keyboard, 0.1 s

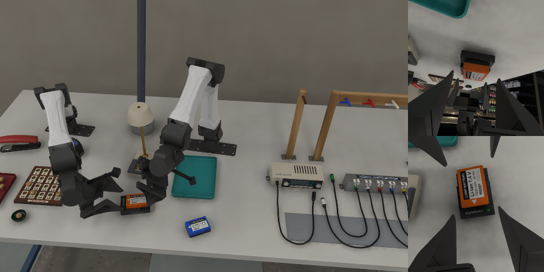R -265 927 762, 54 84 9, 16 0 -99, 75. L -166 916 774, -66 75 -7, 10 -1 -99, 75. Camera 975, 1 65 76, 100 -1 0

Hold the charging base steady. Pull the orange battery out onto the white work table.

R> d3 f6 w1 e1 L> a4 f5 w1
